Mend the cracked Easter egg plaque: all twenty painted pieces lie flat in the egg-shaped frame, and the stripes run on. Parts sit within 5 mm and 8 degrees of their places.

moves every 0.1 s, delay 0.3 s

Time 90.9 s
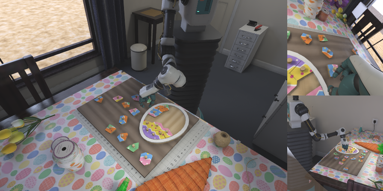C542 R499658406499600499400500501011t515529624i515565625m506543574r490541566l479539559e533622486

R492510503500502500500
R498505502
hold
R501498500
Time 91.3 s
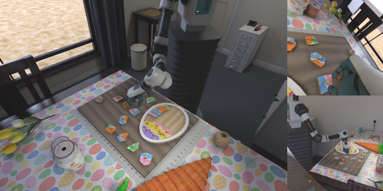C542 R485662409500600500400500508011t515529624i515565625m506544574r490541566l479539559e523621487

hold
R501499501
R502503501
R502507501i500499500
R502509501t500504499i500497499m500500499r500500499l500500499
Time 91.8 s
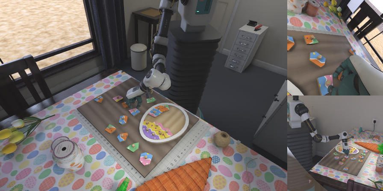C542 R484664409500600500400500509011t515529624i515565625m506544574r490541566l479539559e522621487

R501508501t500505500i500496500m500500501r500500501l500500501
R501506500i500496500m500500501l500500501
R500504501m500500501r500500501
Rt500504500i500496500
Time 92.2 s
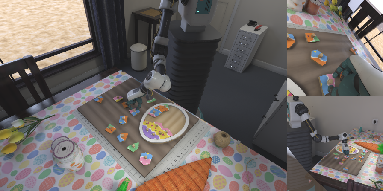C542 R485667409500600500400500509008t515530624i515564625m506543574r490541565l479539559e523621487

R501499501t500504500i500496500l500500499
Rt500504500i500495500
Rt500502499i500497499m500500499r500500499
Rt501503499m500500497r500500497l500500498
